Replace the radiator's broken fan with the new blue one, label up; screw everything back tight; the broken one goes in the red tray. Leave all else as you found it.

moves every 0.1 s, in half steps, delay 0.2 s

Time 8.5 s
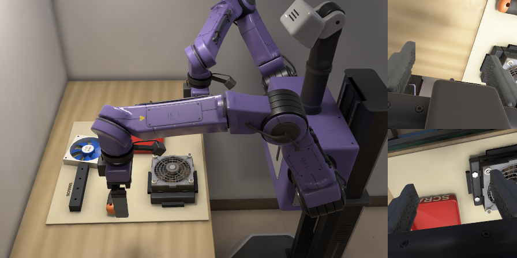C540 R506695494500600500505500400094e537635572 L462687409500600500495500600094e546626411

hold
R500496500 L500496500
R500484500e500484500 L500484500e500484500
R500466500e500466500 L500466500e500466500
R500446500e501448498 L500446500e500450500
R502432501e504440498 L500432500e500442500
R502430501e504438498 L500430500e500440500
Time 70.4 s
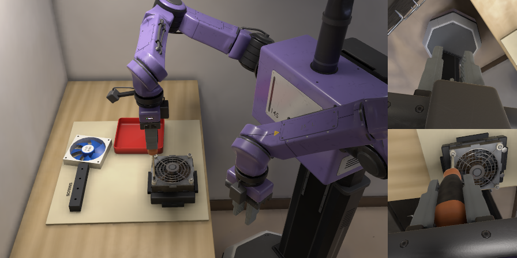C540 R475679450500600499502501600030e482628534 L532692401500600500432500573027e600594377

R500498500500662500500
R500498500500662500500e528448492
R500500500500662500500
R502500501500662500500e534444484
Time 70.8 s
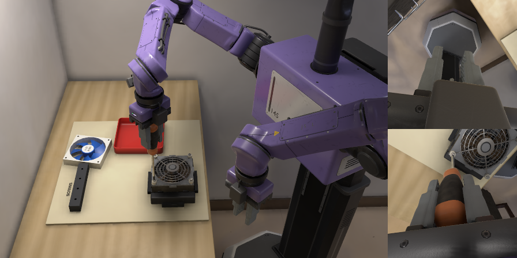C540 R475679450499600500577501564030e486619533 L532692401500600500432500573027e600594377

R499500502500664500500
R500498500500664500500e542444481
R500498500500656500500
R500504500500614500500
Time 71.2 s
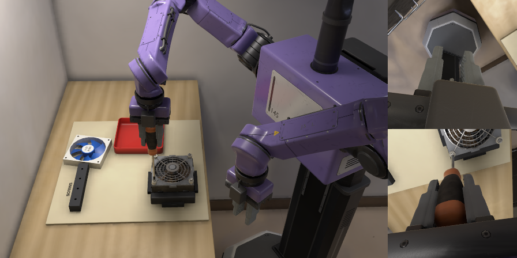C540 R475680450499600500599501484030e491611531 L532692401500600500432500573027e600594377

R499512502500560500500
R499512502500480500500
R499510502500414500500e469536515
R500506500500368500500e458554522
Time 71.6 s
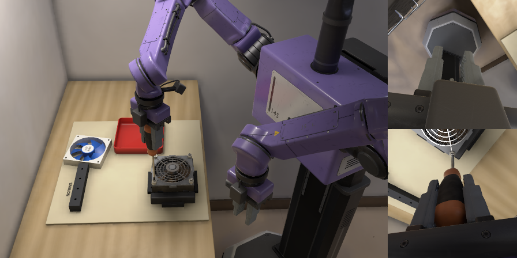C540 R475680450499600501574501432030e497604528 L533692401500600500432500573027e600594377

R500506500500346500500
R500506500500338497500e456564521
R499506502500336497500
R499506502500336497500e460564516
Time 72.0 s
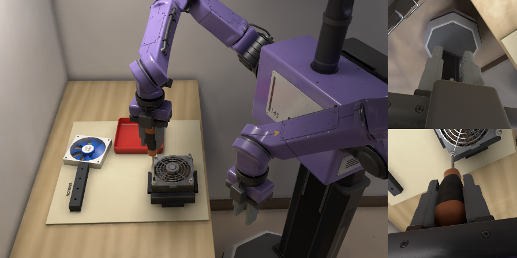C540 R475680450499600500599501489030e492609530 L533692401500600500432500573027e600594377

R499506502498336499500
R500506500500336500500e467564511
R500506500500334500500
R500504500500334500500
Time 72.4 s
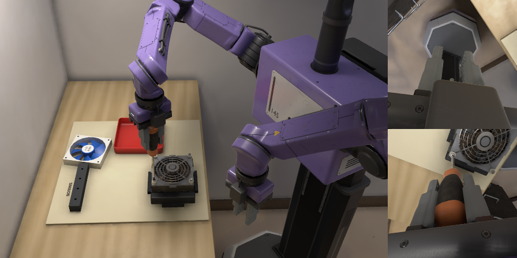C540 R475680450499600500574501567030e487618532 L532692401500600500432500573027e600594377

R499504502498334499500e475562505
R499504502498336499500
R499504502498336499500
R499504502498336499500e482558500
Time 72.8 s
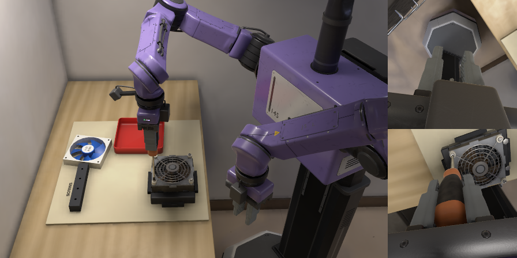C540 R475680450500600500497500600030e483626533 L532692401500600500432500573027e600594377

R499504502498334499500
R500504500500334500500e484560494
R500504500498334499500
R500504500498336499500
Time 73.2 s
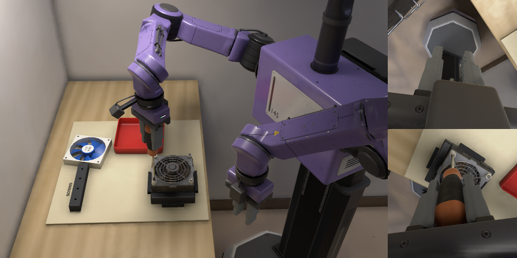C540 R475680450500600500423500564030e480634533 L532692401500600500432500573027e600594377

R499504502498336499500e489560491
R499504502498336499500
R499504502498342499500
R500498500498382499500
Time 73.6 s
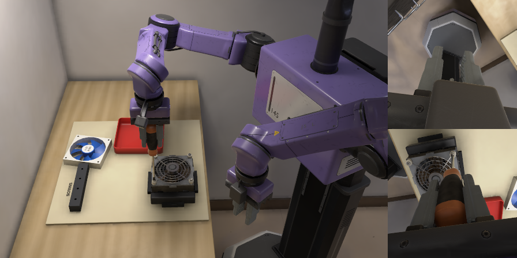C540 R475680450500600501401500484030e478642532 L532692401500600500432500573027e600594377

R500492500498436499500
R500490500498516499500e500496500
R500490500498584499500e503472505
R500494500500630500500e507456511
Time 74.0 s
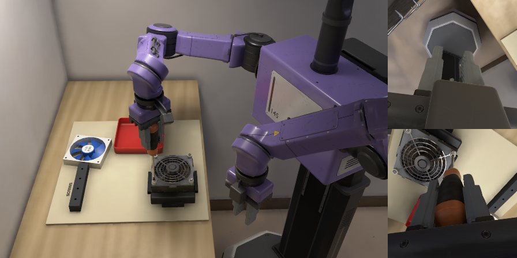C540 R475680450500600501427500432030e477648530 L532692401500600500432500573027e601594377

R500498500500652500500
R500498500500658500500e511444512
R500498500500662500500
R500498500500662500500e512450508
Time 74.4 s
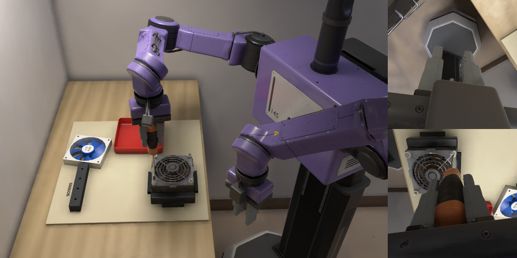C540 R475679450501600500401501488030e478643531 L532692401500600500432500573027e600594377

R500498500500662500500
R500500500500662500500
R500500500500662500500e517448504
R500500500500662500500
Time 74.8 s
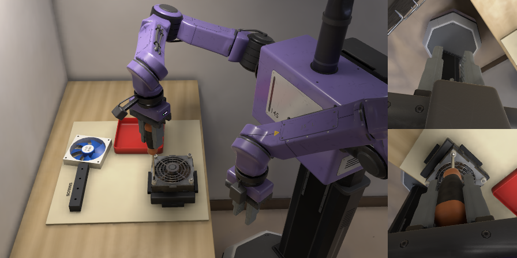C540 R475679450500600500426501567030e480635533 L532692401500600500432500573027e600594377

R500498500500662500500e520450501
R499498502500662500500
R499498502500664500500e524448497
R500498500500662500500
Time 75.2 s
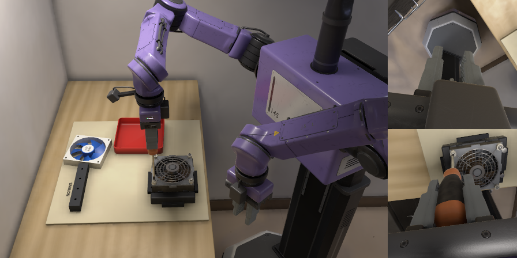C540 R475679450500600499502501600030e483626534 L532692401500600500432500573027e600594377

R500498500501662498500e529446490
R500498500501662498500
R500498500501662498500e533444486
R500498500500662500500
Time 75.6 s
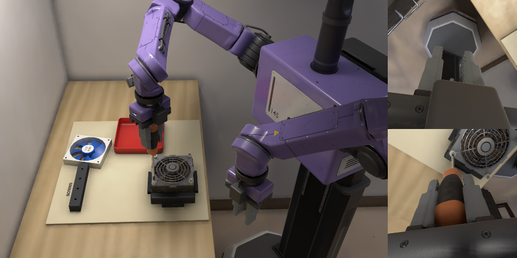C540 R475679450500600500577501564030e487618533 L532692401500600500432500573027e600594377

R500500500500662500500e540444481
R499500502500662500500
R499500502502656501500e545448475
R499504502502616501500
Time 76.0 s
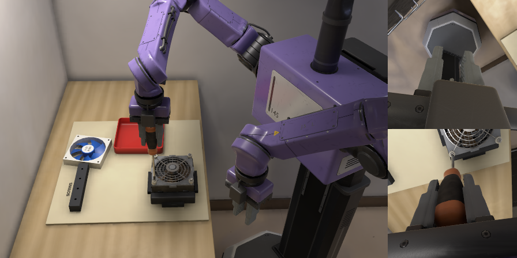C540 R475679450500600500599500484030e492609531 L532692401500600500432500573027e600594377

R500512500500562500500
R502512501500482500500
R500508500500414500500e470534517
R502506501500368500500e457550523
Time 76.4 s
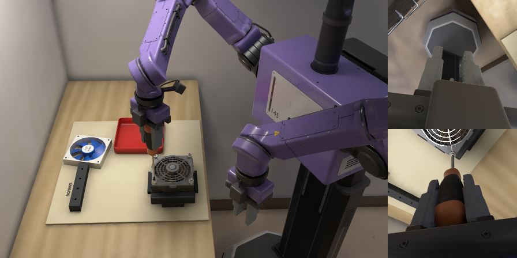C540 R475680450499600501574501432030e498603527 L533692400500600500432500573027e600594377

R500506500501346498500
R499506502500338497500
R499506502500344497500e459562518
R499506502498382499500
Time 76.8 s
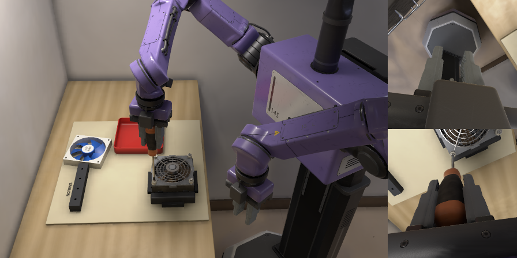C540 R475680450499600500599501488030e493608530 L532692401500600500432500573027e600594377

hold
R499506502500468500500
R500506500
hold
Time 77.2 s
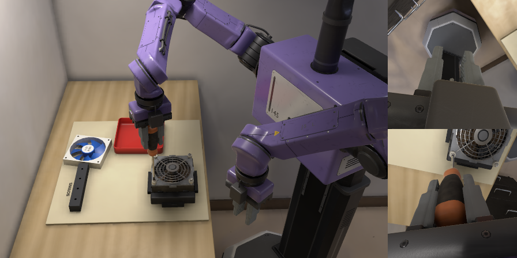C540 R475680450499600499589501546030e488615532 L532692401500600500432500573027e600594377

hold
R500506500500450500500
R499506502500404500500e479538506
R499506502500360500500
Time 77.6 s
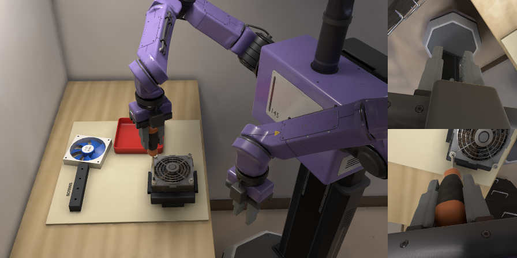C540 R475680450499600500588501548030e488616532 L533692401500600500432500573027e600594377

R499506502500344497500
R499506502500338497500e472560505
R499506502498336499500
R500506500500336500500
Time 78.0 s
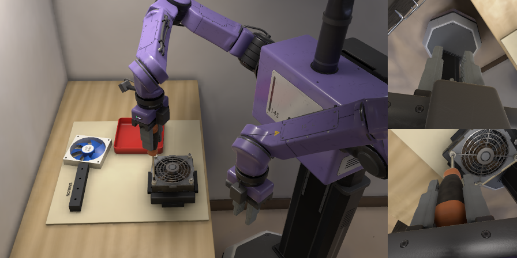C540 R475680450500600500539500592030e485621533 L532692401500600500432500573027e600594377

R500504500498334499500e479560500
R499506502498334499500
R499506502498334499500
R499504502498336499500e483560499
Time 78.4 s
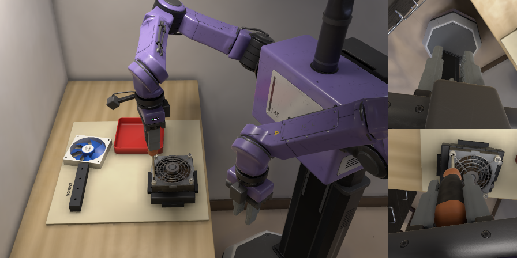C540 R475680450500600500456500590030e482629533 L533692401500600500432500573027e600594377

R500504500498336499500
R500504500498336499500
R500504500498334499500e488562490
R500504500498334499500
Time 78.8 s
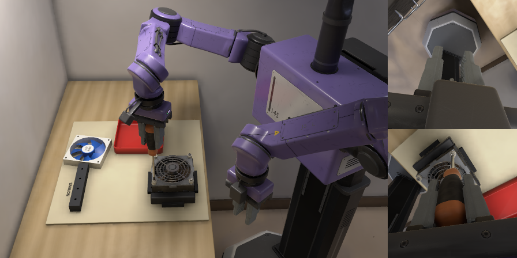C540 R475680450500600500403500526030e479637533 L532692401500600500432500573027e600594377

R500504500498342499500
R499498502498382499500
R499492502498438499500
R500490500498516499500e500496503
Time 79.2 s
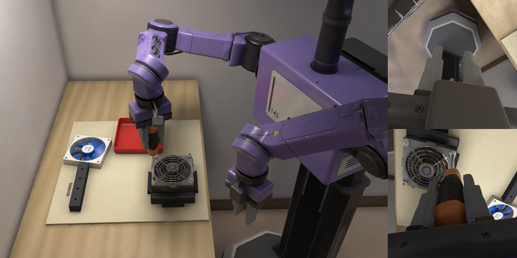C540 R475680450500600501416500445030e478645531 L532692401500600500432500573027e600594377

R500490500498584499500
R500494500500630500500
R500498500500652500500
R500498500500658500500e511448512
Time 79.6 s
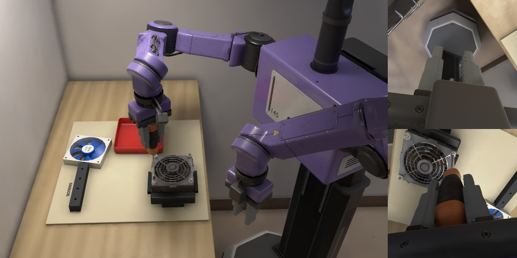C540 R475679450501600500414501450030e477646531 L532692401500600500432500573027e600593377

R500498500500662500500
R500498500500662500500
R500498500500662500500e515450507
R500498500500662500500
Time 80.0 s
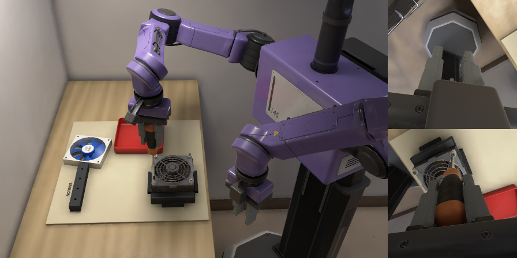C540 R475679450501600500405501530030e479638533 L532692401500600500432500573027e600593377

R500500500500662500500
R500500500500662500500e520448501
R500500500500662500500
R500498500500662500500e523450498
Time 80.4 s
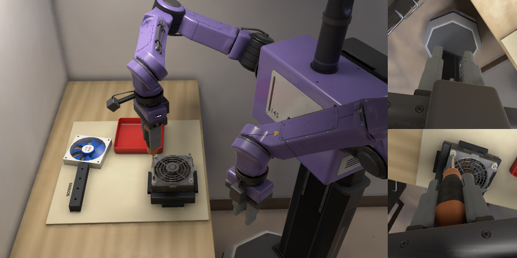C540 R475679450500600499460501592030e481629534 L532692401500600500432500573027e600594377

R500498500500662500500
R500498500500662500500e526448494
R500498500501662498500
R500498500501662498500
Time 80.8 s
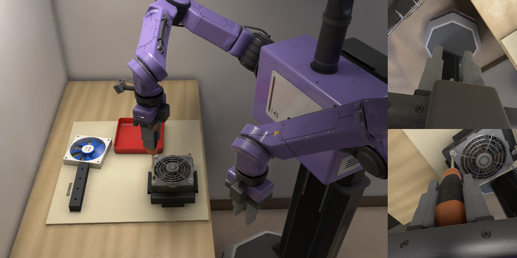C540 R475679450500600499543501590030e485621533 L532692401500600500432500573027e600594377

R500498500501664498500e537442484
R499500502502664501500
R499500502502662501500e540446481
R502500501502662501500
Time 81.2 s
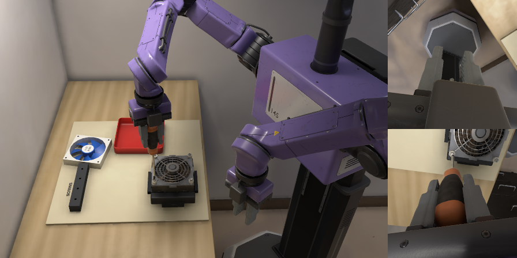C540 R475679450500600500596500527030e490613532 L532692401500600500432500573027e600594377

R502500501500654500500
R500506500500616500500e535462480
R499510502500560500500
R500512500500482500500
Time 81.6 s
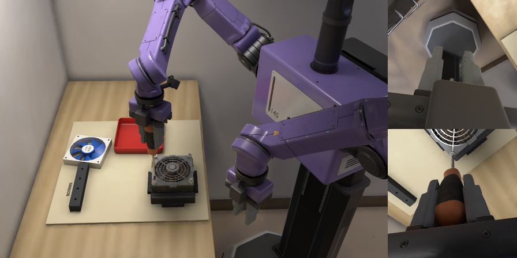C540 R475679450500600501584501446030e497604528 L532692401500600500432500573027e600594377

R500508500500418500500e467534517
R500506500501372498500e455550525
R499506502500352497500
R499506502500344497500
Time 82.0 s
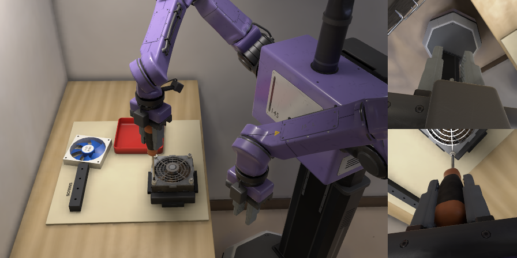C540 R475680450498600501586502450030e498603527 L533692401500600500432500573027e600594377

R499506502500342497500e458562522
R502506501500340500500
R500506500500340500500
R499506502500340500500e464562514
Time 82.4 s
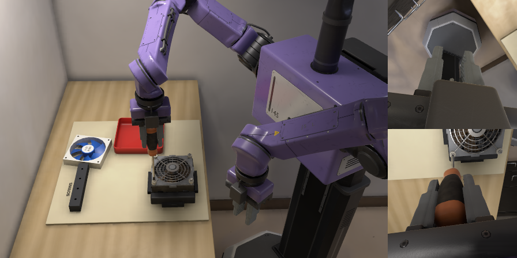C540 R475680450499600500596501527030e491611531 L533692401500600500432500573027e600594377

R499506502500340497500
R499506502500340497500
R499506502500340497500e474560506
R499506502498340499500
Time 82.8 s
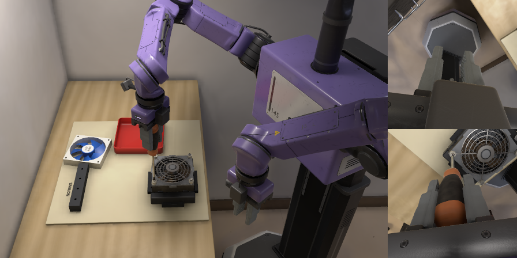C540 R475680450499600500545500589030e486619533 L532692401500600500432500573027e600594377

R499506502498340499500
R499506502498340499500e479558500
R499504502500348500500
R499496502500386500500
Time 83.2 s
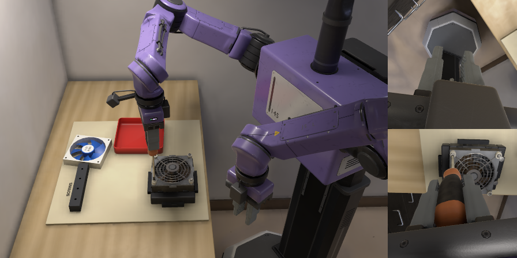C540 R475680450500600500464500593030e482627533 L533692401500600500432500573027e601594377

R497488500500438500500
R498480499500516500500e503490500
R500472500500584500500e512464502
R502474501500630500500e517450504
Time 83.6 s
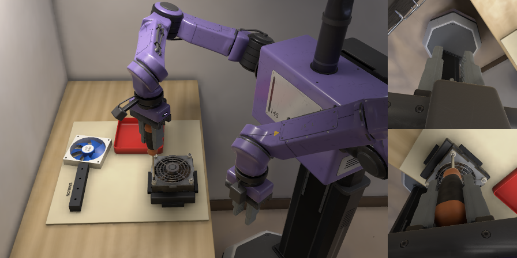C540 R475680450500600500420500559030e480633533 L532692401500600500432500573027e601594377

R500480506500652500500e523442509
R500488513500658500500e525444514
R497494519500662500500e527446518
R499498526500662500500e529448522
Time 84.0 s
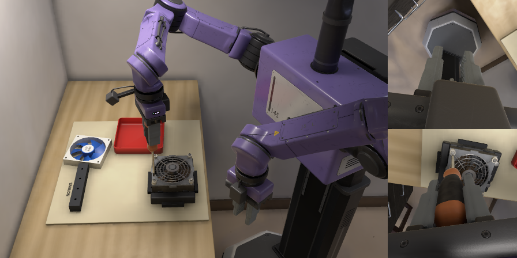C540 R475676450500600500470501595030e482627534 L532692401500600500432500573027e600594377

R500498531500662500500e532448524
R499498536500662500500e535450527
R498498540500662500500e538450529
R497498544500662500500e541452529
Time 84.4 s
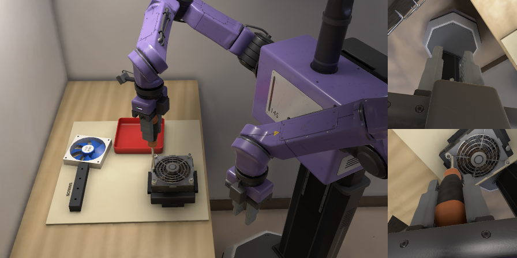C540 R475676454500600499552501585030e487619537 L532692401500600500432500573027e600594377

R497500547501662498500e544452529
R498500548501662498500e545452527
R498500548501662498500e549450523
R498498548500662500500e553450521
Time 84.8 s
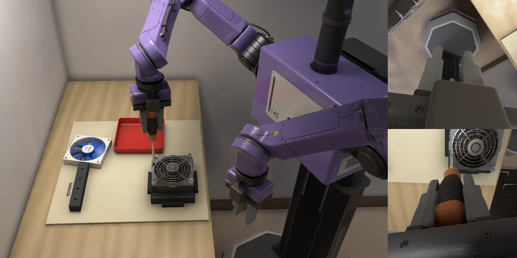C540 R475676460499600500599501517030e493612541 L532692401500600500432500573027e600594377

R500498547502662501500e557448517
R499498544500662500500e559448511
R498498543500662500500e562446500
R499500538500664500500e566446490
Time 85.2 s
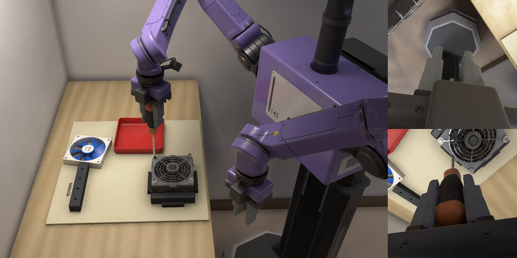C540 R474676468499600500577501436030e500604545 L532692401500600500432500573027e600594377

R498498533500656500500e565448482
R499498523500616500500e548462483
R500498513500568500500
hold
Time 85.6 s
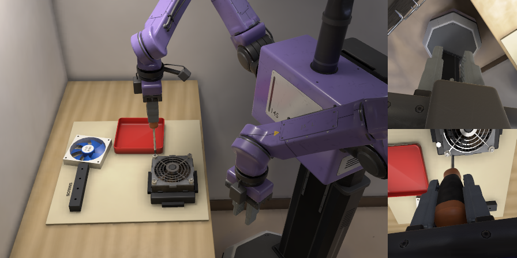C540 R474676473500600500504500400030e510596544 L532692401500600500432500573027e600594377

hold
hold
hold
R500498506500548500500
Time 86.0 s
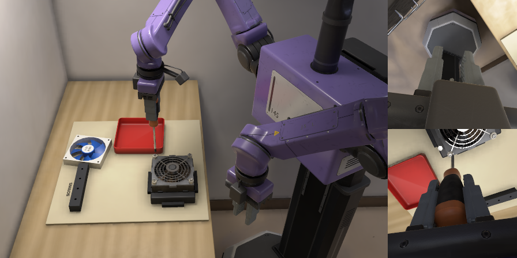C540 R474676474500600500483500401030e513593543 L532692401500600500432500573027e600594377

R501498508500594500500e541470467
R499498510500638500500e554462454
R499498507502646501500e541472464
R499500504502612501500
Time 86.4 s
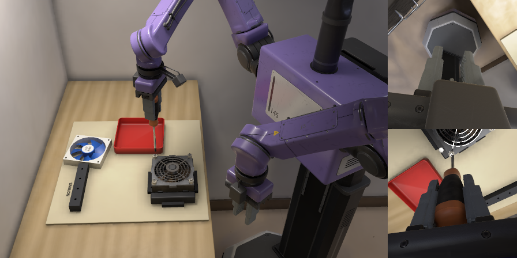C540 R474676475500600500459500409030e516591541 L532692401500600500432500573027e600594377

R500500503500568500500
R499500502500528500500
hold
hold
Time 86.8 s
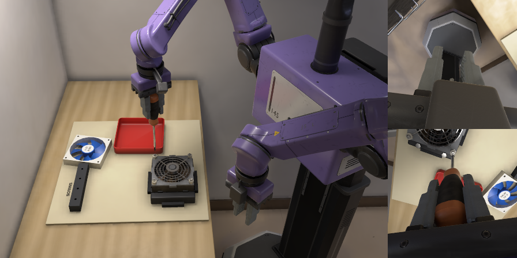C540 R474676476500600500416500446030e521588536 L532692401500600500432500573027e600594377

hold
R500508500500540500500e502498491
R500518500500580500500e509494477
R500524500500616500500e513490466
R500524500500624500500e515490463
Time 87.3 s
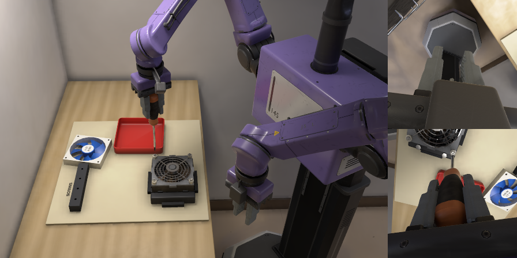C540 R474676476500600500414500450030e522587536 L532692401500600500432500573027e600594377

R500522500500594500500e513492466
R500522500500548500500e509494471
R500516500500476500500e494502495
R502510501500412500500e471516528
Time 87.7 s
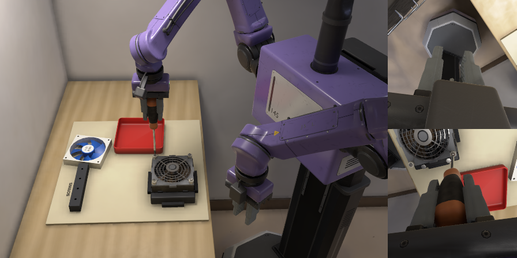C540 R474679476501600500400501507030e524586531 L532692401500600500432500573027e600594377

R502506501500366500500e443534564
R500506500500344497500
R499506502500336497500e423556582
R497506503500334497500
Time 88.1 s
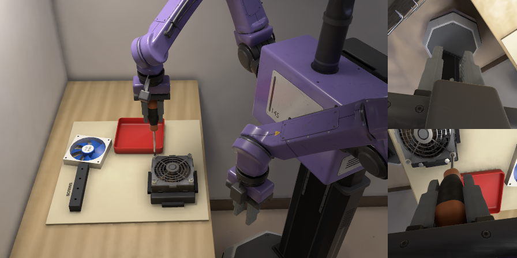C540 R474681476499600501402500482030e522587532 L533692400500600500432500573027e600594377

R499506502500334497500e429568571
R499506502500334497500
R499506502500334497500e437572556
R499506502500332497500
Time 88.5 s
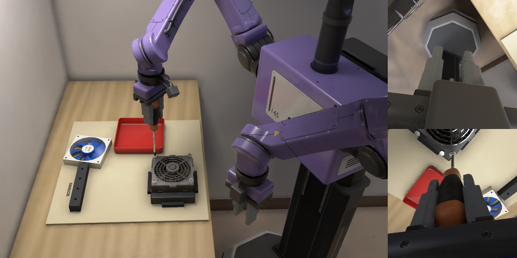C540 R474681476499600501449501414030e511595544 L533692401500600500432500573027e600594377

R499506502500332497500e446572546
R499506502500332497500
R499504502500334497500e456570533
R499504502500334497500
